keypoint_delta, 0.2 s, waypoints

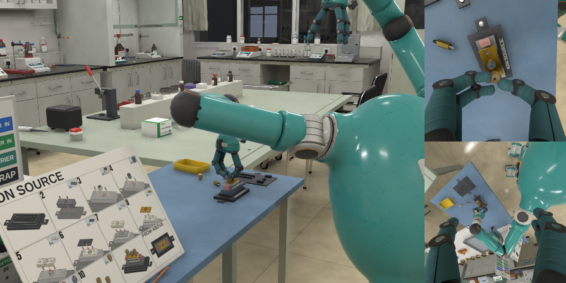R 342 60 1516, -23 97 -12, 48 1 -88, 126, tips 0 -75 146, 12 74 147, -12 74 147. L 45 499 1510, 0 100 0, 64 0 -77, 6, tips 0 13 130, 12 -14 131, -12 -7 129. Base. Camera 567, 0 24 97, 100 1 0

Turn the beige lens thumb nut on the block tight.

R500500500m500500500 L499500502486500500512500499t500497498i500507497m500500500 B500500500
